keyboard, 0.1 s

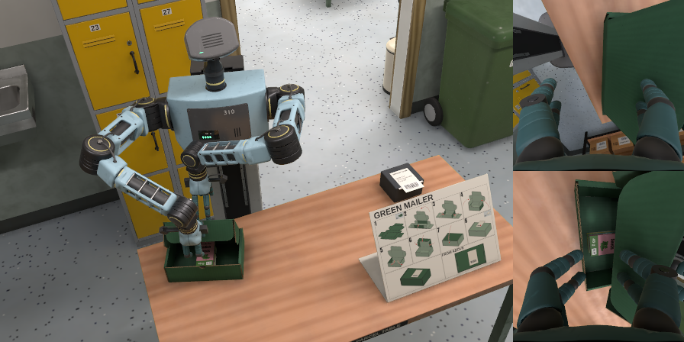R -293 1255 1103, 0 96 27, 1 -27 96, 49, tips 19 -28 131, 19 36 130, -19 36 130, -19 -28 131. L -276 1242 1267, 0 100 -2, -1 -2 -100, 112, tips 18 66 131, 19 -66 131, -19 -66 131, -19 66 131. Base. Camera 2223, -5 65 75, 100 8 0

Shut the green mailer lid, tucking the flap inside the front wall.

R> f4 s4 z14 thumb 0 -2 0 index 0 1 0 middle 0 1 0 ring 0 -2 0 L> f2 s3
